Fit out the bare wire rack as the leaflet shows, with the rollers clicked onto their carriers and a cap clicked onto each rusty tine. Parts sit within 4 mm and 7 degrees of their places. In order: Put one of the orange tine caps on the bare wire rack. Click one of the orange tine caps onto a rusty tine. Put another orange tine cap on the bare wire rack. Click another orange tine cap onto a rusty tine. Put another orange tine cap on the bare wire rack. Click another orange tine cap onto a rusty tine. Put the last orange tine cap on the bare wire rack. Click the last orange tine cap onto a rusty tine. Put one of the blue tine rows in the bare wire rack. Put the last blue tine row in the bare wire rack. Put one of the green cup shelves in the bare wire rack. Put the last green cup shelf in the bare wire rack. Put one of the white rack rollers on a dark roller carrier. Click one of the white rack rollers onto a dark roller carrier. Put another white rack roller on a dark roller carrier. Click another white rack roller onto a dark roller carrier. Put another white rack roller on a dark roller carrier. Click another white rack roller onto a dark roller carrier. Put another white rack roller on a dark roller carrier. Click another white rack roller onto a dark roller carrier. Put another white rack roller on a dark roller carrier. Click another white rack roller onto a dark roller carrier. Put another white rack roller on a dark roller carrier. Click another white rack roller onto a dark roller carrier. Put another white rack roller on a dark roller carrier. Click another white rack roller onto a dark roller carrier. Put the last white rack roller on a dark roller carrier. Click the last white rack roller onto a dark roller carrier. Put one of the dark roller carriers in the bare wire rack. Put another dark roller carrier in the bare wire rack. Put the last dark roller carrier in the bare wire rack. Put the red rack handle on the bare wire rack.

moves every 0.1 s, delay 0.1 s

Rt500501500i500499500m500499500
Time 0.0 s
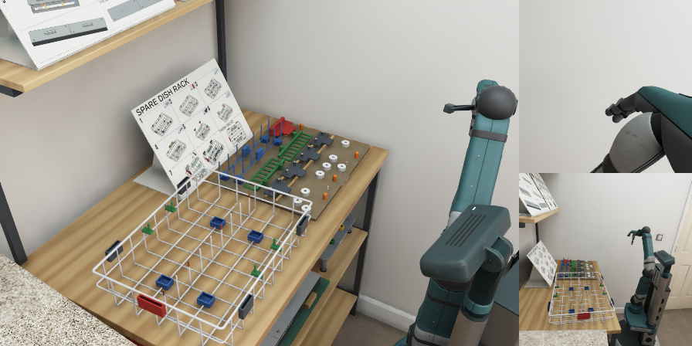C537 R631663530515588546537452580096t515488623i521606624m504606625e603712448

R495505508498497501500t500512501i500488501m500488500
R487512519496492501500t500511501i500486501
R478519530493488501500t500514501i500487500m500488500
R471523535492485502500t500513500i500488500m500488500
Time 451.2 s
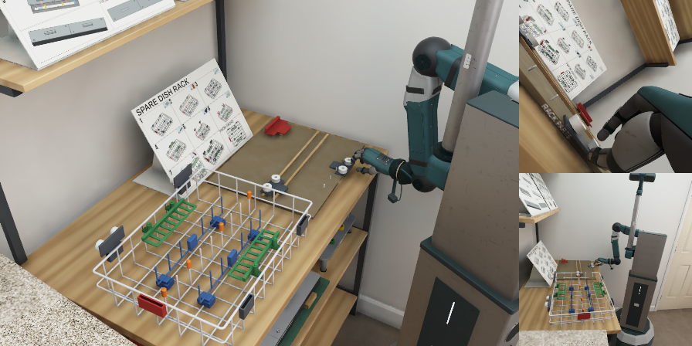C537 R575742588460568562438430537005t515532624i516561625m506544574e606638557

R498503501
R495507503
R493509504
R493509504
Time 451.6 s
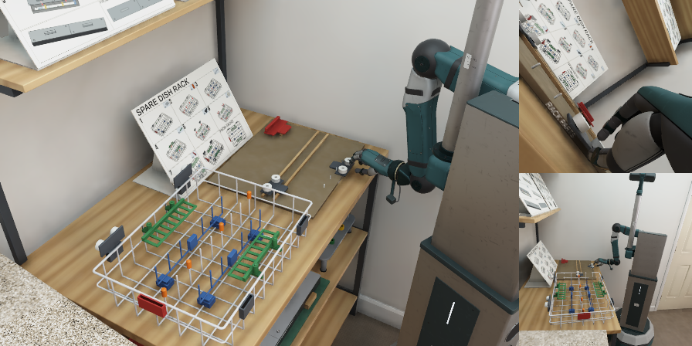C537 R573744588460568562438430537005t515532624i516561625m506544574e606639557

R494508503
R493506504500500500500
R493503503
R494501503
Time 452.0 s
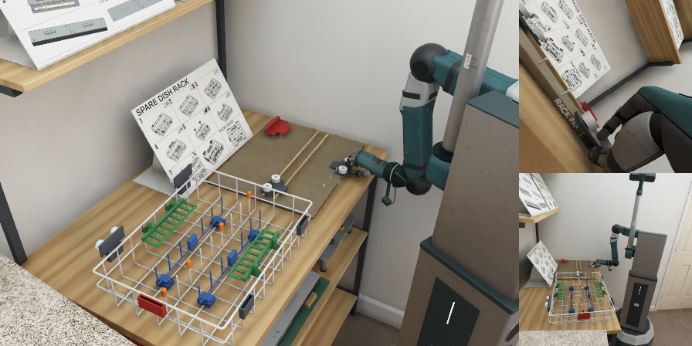C537 R571747590460568562438430536003t514534623i516561625m506544574e605642557

R495500502500500500500t501497501
R496500502
R497499502501500501500t502497501
R498498502501500502500
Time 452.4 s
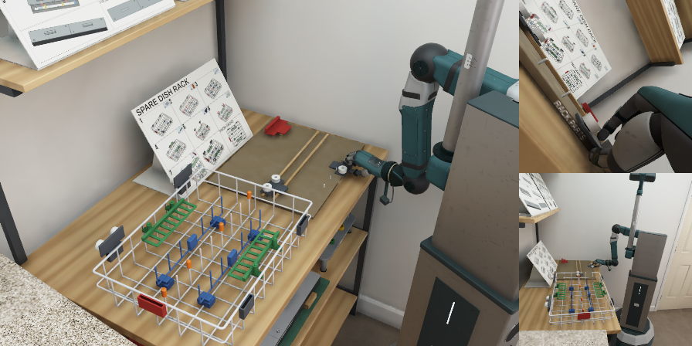C537 R569747591460568562438430536004t514533624i516561625m506544574e605642557

R498498501501500503500t503498501
R498498501502500503500
R499497501
R499497501502500502500t503502500
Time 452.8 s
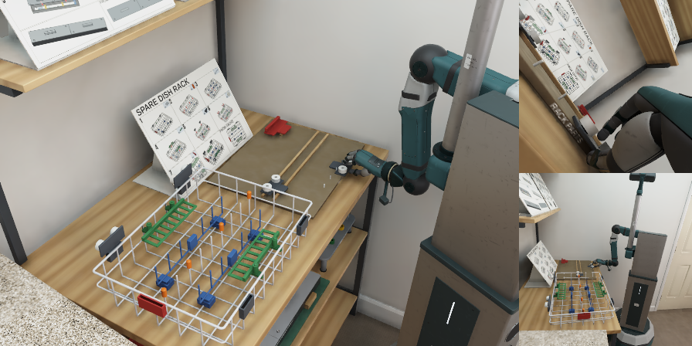C537 R569745591458565563440428535008t514529625i516561625m506544574e605643557

R499497500502500503500t502503500
R499497500501500503500t502505500
R498497501501500503500t502507499
R498496501502500503500t502508499
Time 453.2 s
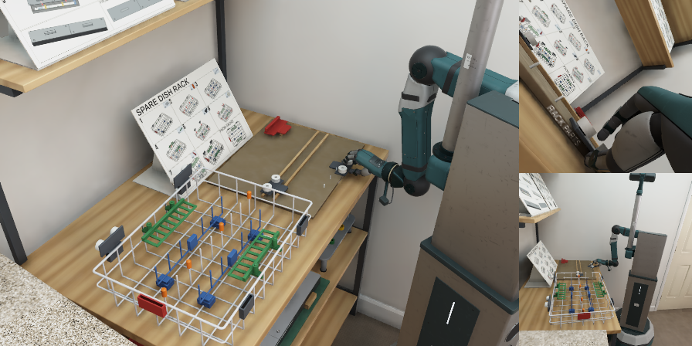C537 R569744591456563564442426534011t515527626i516561625m506544574e605643557

R499496501502500503500t501509498
R500497500501500502500
R500497500501500502500t499502499
R500498499502500502500
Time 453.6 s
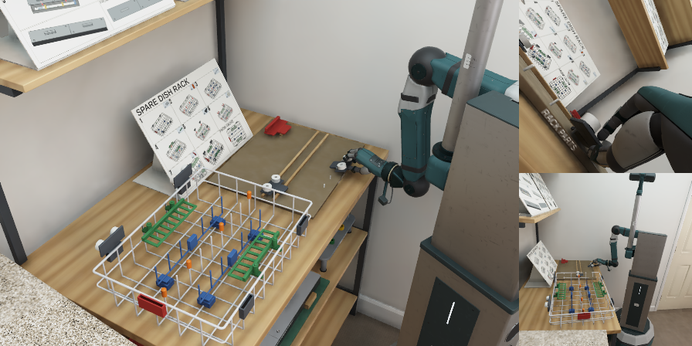C537 R569743591454560565445423532002t517535624i516561625m506544574e605644557

R500498499502500502500t499498500
R500498500501500502500t499497500
R498499501501500502500
R497500502
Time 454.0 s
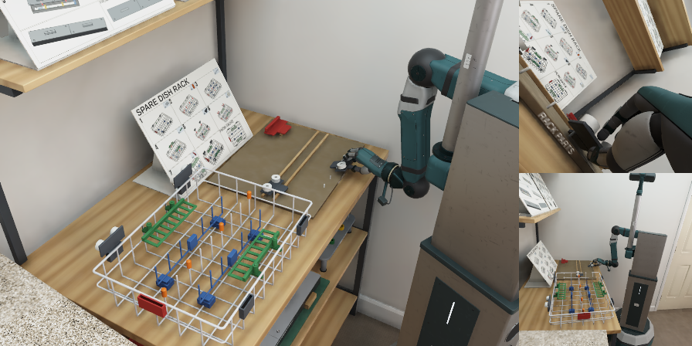C537 R568742591452557566447421531005t516533624i516561625m506544574e604645557

R495499503
R495497503
hold
hold
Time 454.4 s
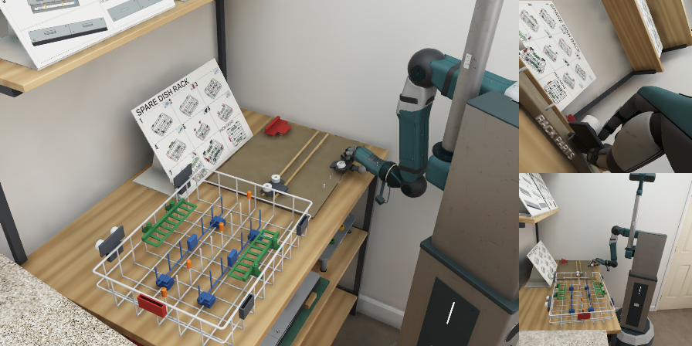C537 R567742592452557567448420530006t515532624i516561625m506544574e604645557

hold
Rt500502500i500498500
Rt500506499i501494499m500500498
Rt501511497i502490497m500500497
Rt501513496i502489496m500500497
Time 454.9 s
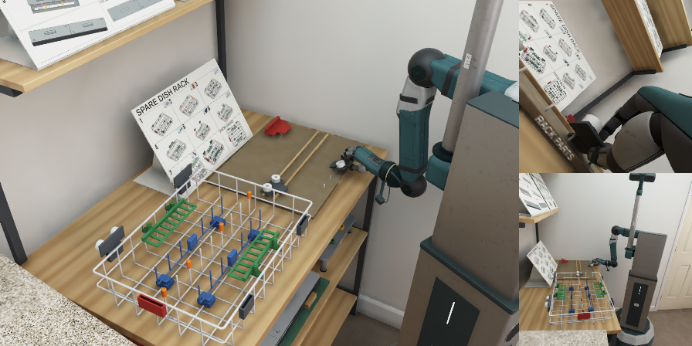C537 R567742592452557567448420530001t515535624i516557625m506544573e604645557

Ri501492497m500500497
Rm500500497
Rm500500497
Rm500500497
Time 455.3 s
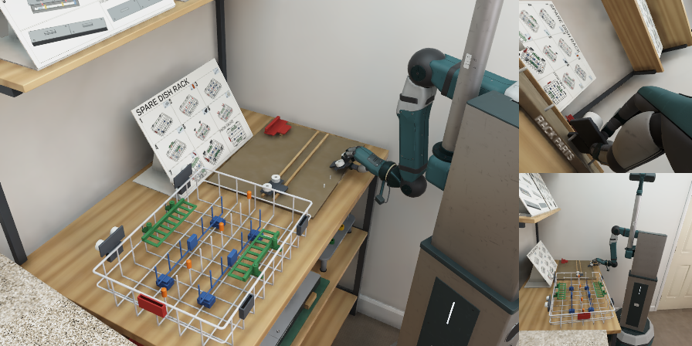C537 R567742592452557567448420530000t516539623i517554624m506544570e604645557

Rm500500497
Rm500500497
hold
R500494500m500500497
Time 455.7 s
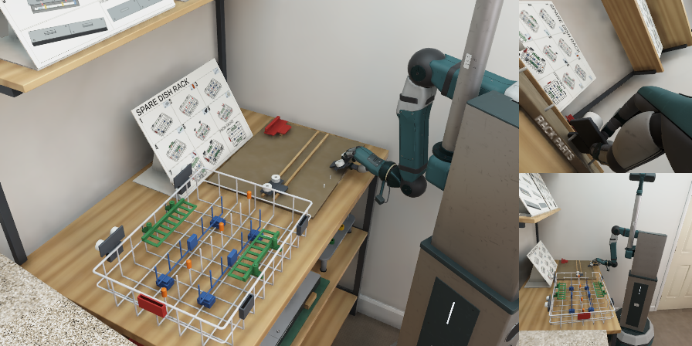C537 R567742592452557567448420530000t516539623i517554624m507544566e604645557

R500485500
R500477500
R500475499
R500481500
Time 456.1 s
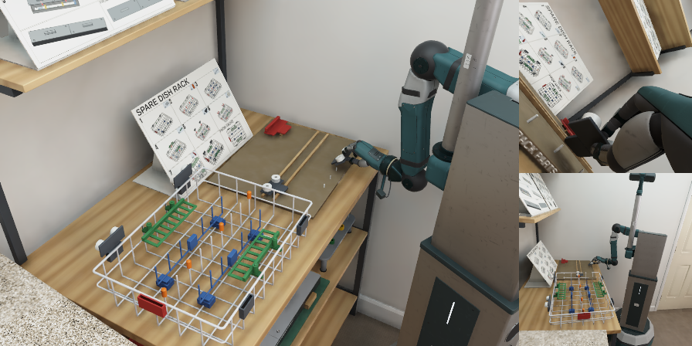C537 R567735592452557567448420530000t515539623i516554624m507544564e605640556

R500491500
hold
hold
R508495502491502502500
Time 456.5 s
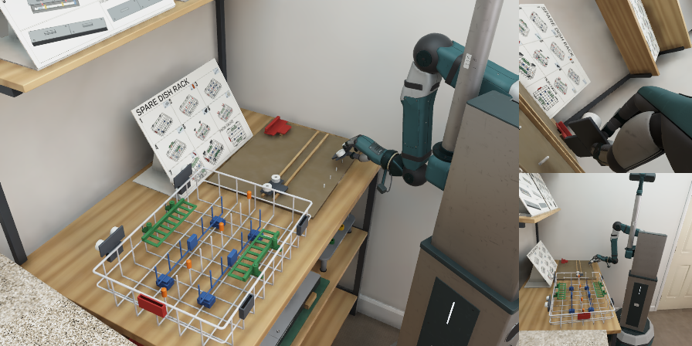C537 R567732592452557566447420530000t515539623i516554624m507544564e606635555

R516490504481504503500
R523486505474507504500
R525486505472509504500
R526486505471510504500
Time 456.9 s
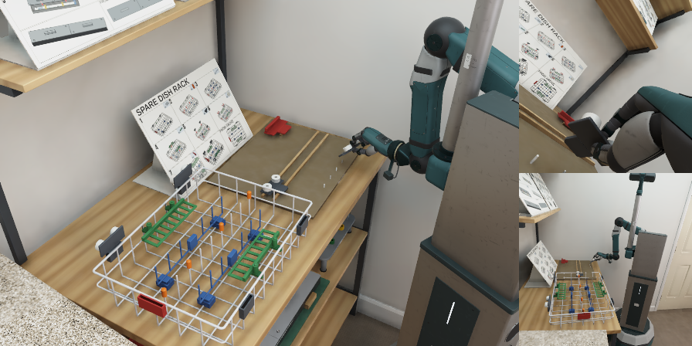C537 R573728593453571552454430554000t515539623i516554624m507544564e610625556

R526486505471512505500
R526486505472514505500
R525487504473515505500
R525487503473516505500
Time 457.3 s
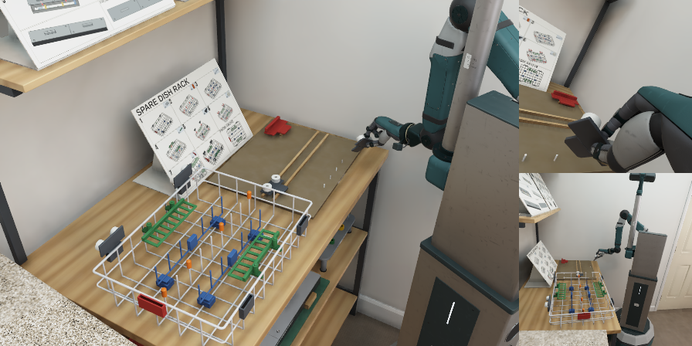C537 R583723594454584528471455584000t515539623i516554624m507544564e621607552

R525487503474517505500
R525487502474518504500
R525488501475519504500
R525489501476520504500
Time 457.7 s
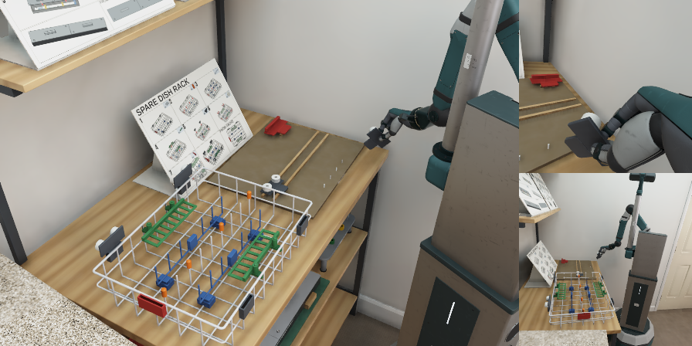C537 R593719594451587508496489599000t515539623i516554624m507544564e632593545

R525489501477520503500
R525488500477521503500
R524488499478522503500
R524489498479522502500
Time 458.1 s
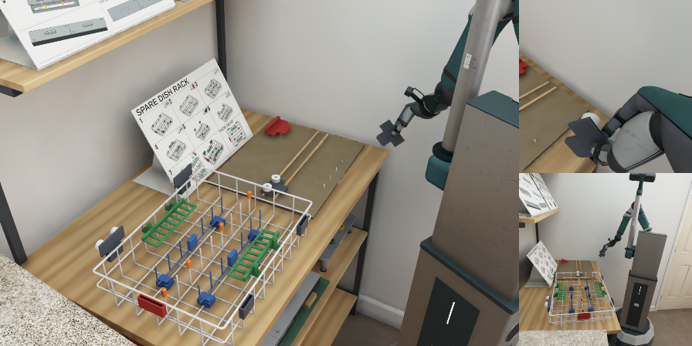C537 R602714593446584495525522594000t515539622i516554624m507544564e641585538

R523490498479523501500
R523489498479523500500
R522489497481523500500
R519491497484520499500
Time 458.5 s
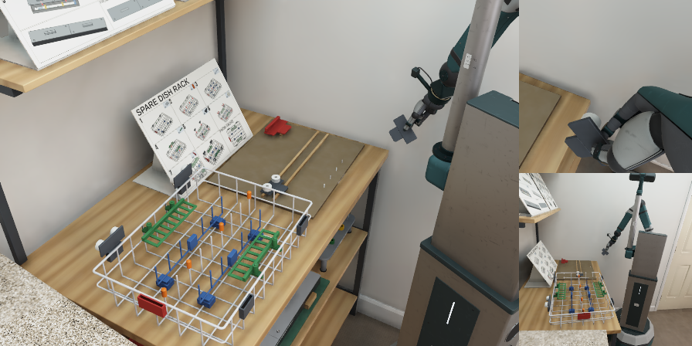C537 R611709591442580489552548571000t515539622i516554624m507544564e648580532

R515493498487516499500
R508496499492509499500
hold
R501500500
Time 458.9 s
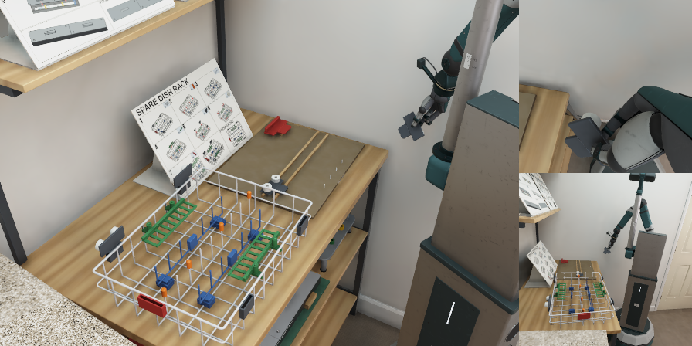C537 R616707590440579488565556551000t515539622i516554624m507544564e650579530

hold
hold
hold
B497500503
B489500512
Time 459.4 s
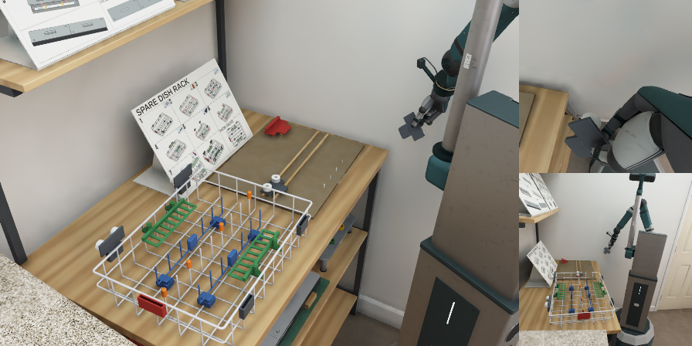C537 R616707590440579488565556551000t515539622i516554624m507544564e650579530

B476500524
B463499534
B452499543
R499500499 B444498553
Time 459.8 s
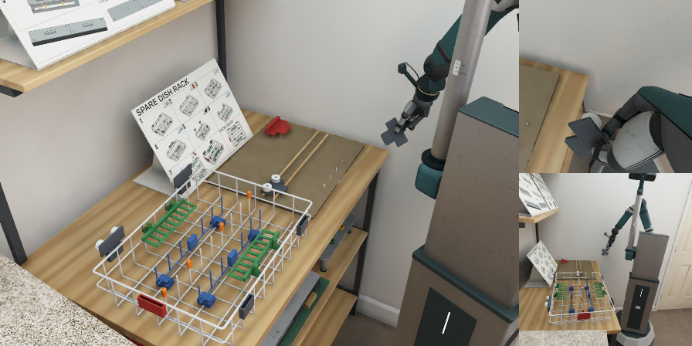C537 R597707580442579482559556558000t515539622i516554624m507544564e640579524

B437498561
B433497567
R499499498 B432497569
B434497569
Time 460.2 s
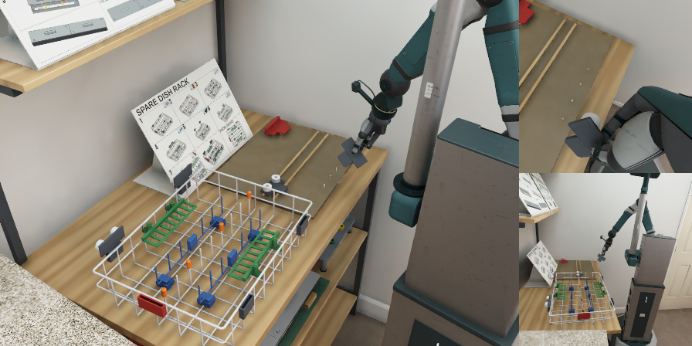C537 R561707551446579472547556568000t515539622i516554624m507544564e614579506

B439498564
B446498558
B455499549
Rt502507498i502492497m500501499 B466500537
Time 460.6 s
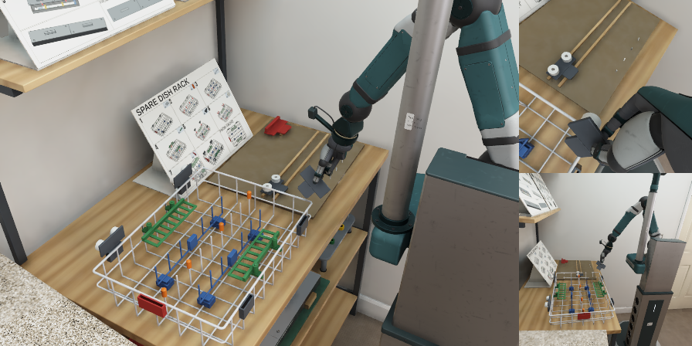C537 R532707518452579463535556575000t515539622i516554624m507544564e592579482

R502500502 B479500523
B491500512
B494500504
B487500502
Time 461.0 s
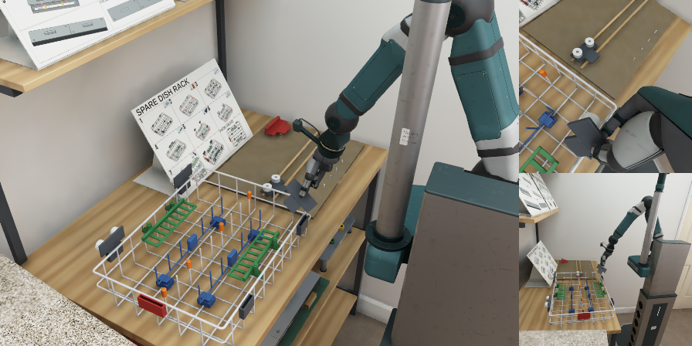C537 R525707507454579460531556577000t516539623i518554624m507545563e585579472

B477500502
B467500501
R500499499 B459501499
B450501498
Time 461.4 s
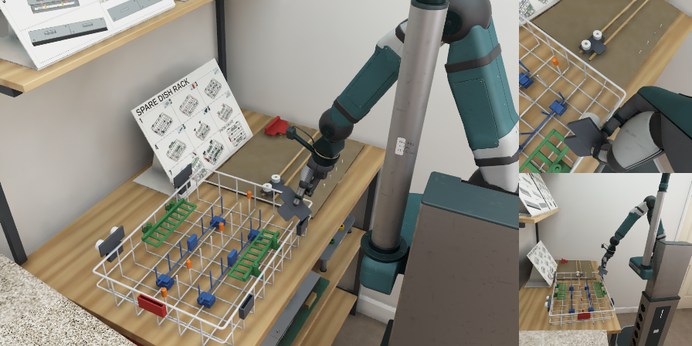C537 R520707497454579460530556577000t516539623i518554624m507545563e581579464

B444501500
B438500502
B433500501
B429500500
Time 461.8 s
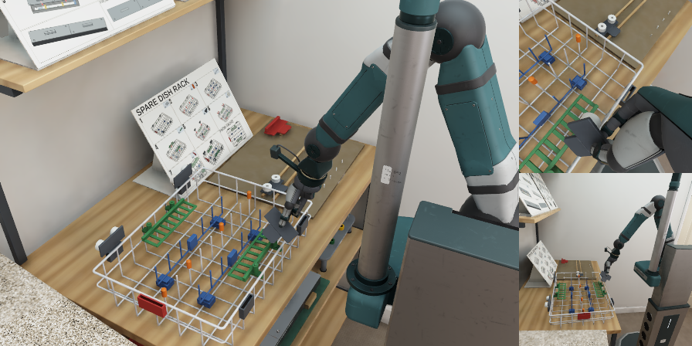C537 R510707476454579460530556577000t516539623i518554624m507545563e571579444

B427501499
B426500500
B426500501
B428500501
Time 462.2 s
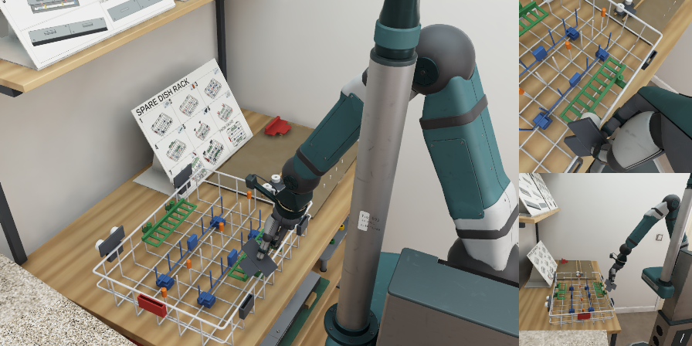C537 R499707453454579460531556577000t516539623i518554624m507545563e559579417

B432500500
B436500500
B442500500
B448500500
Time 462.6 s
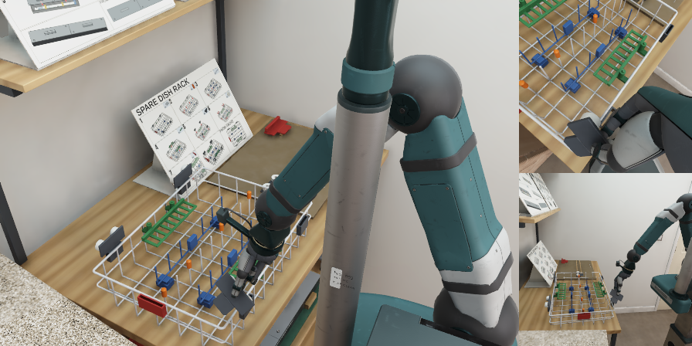C537 R485707425454579460530556577000t516539623i518554624m507545563e546579392

B456500501
B463500500
B473500500
B482500500
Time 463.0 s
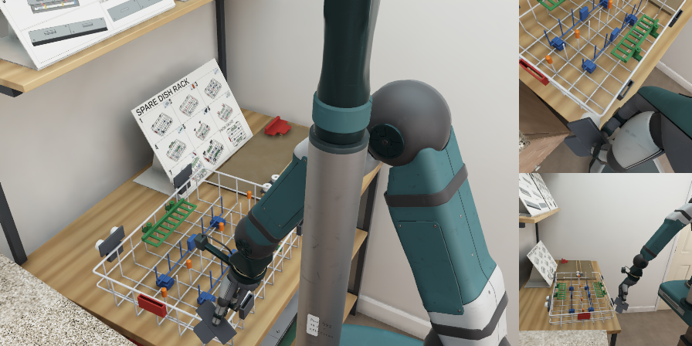C537 R477707409454579460530556577000t516539623i518554624m507545563e538579375

hold
hold
hold
R502500506496507497500 B500500500
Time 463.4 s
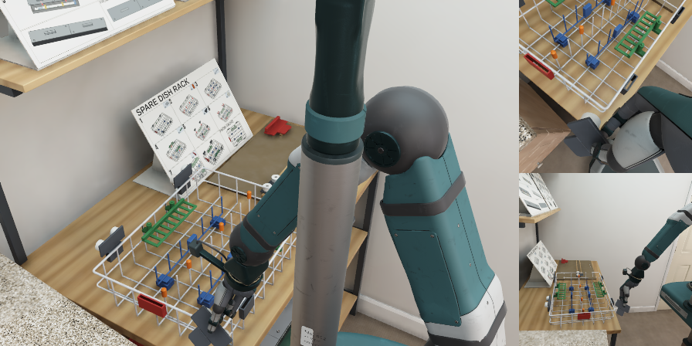C537 R476707406454579460530556577000t516539623i518554624m507545563e536579371

R504500511492515493500
R505500517489521490500
R506500519488524489500
R507499519488525488500
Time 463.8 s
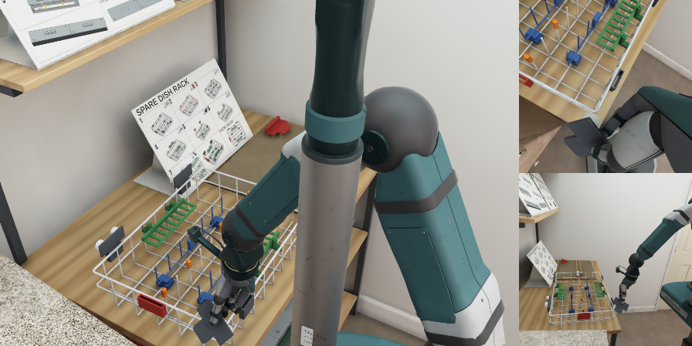C537 R478707411453579461552560561000t516539623i518554624m507545563e534580374

R507499519489525487500
R507499519490524487500
R507500519491524486500
R507500519491524485500
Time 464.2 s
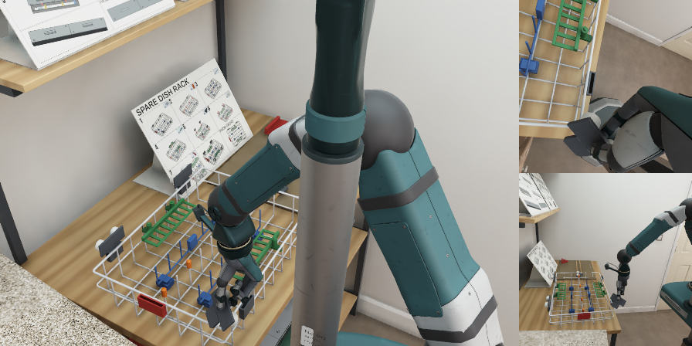C537 R481707419455582465578555528000t516539623i518554624m507545563e530585381

R507500518491524484500
R508499518492524483500
R508499518493523482500
R508500518494523482500t502507498i500491497
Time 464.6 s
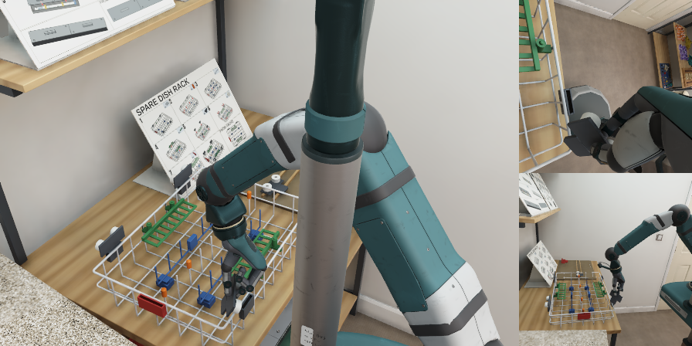C537 R484706427464588470593536493000t516539623i518554624m507545563e525592390

R508500518494522481500
R509500518495521480500
R509501518495519481500
R507508514496514485500
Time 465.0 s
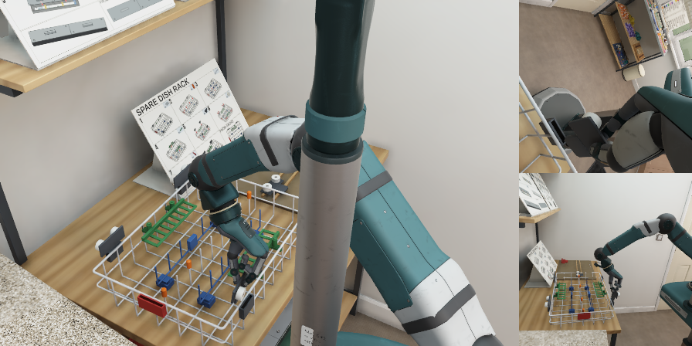C537 R489707435480594471592508461000t516539623i516554624m507545563e520603399

R505515508498509490500
R502513503499504495500
hold
R500500500
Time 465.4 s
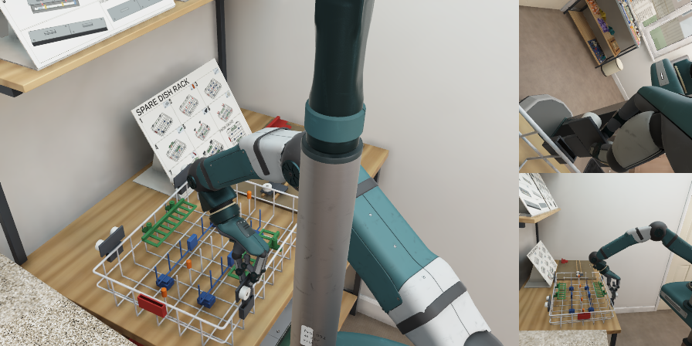C537 R491711438489595470587495451000t516539623i516554624m507545563e517613406

hold
R500500500
R500502500500499501500
R500503499500498503500
R501505499500498503500
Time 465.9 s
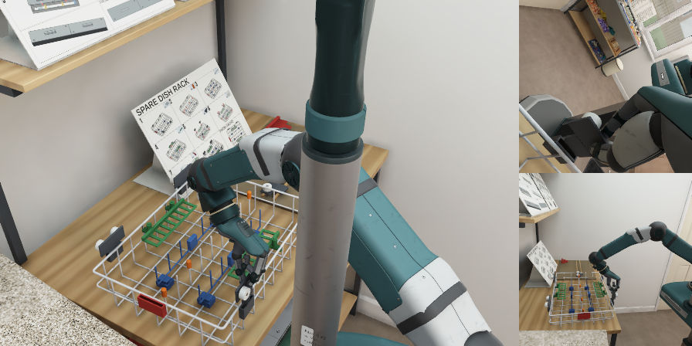C537 R491711438488595470587496452000t516539623i516554624m507545563e517614406

R501506499500498502500
R500507499
R500507500
R500507500
